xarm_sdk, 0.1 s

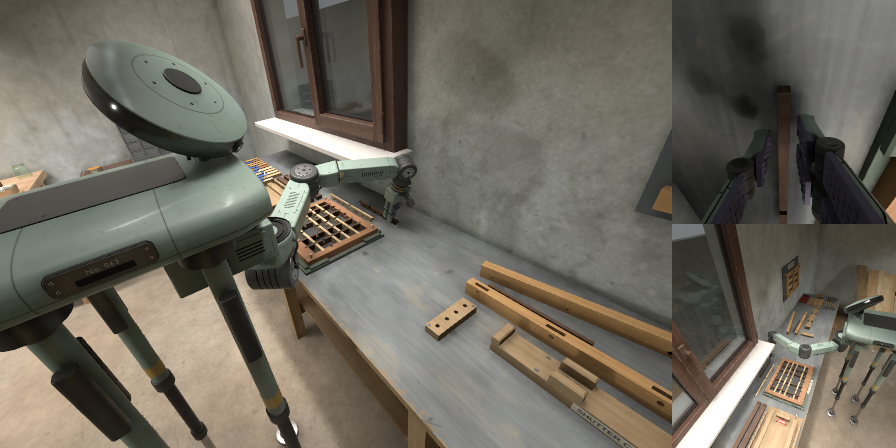R 808 229 27, 0 34 -94, -100 -1 0, 21. Base. Camera 89 -610 672, 41 75 -52, 84 -53 -12
arm.set_servo_cartesian([807.8, 228.9, 27.3, -180.0, 20.0, -89.7])
arm.set_gripper_position(151)
base.move(0.0, 0.0, 0.0)

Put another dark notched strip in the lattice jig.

arm.set_servo_cartesian([807.4, 232.1, 17.3, -179.9, 20.0, -89.7])
base.move(-0.1, 0.0, 0.0)
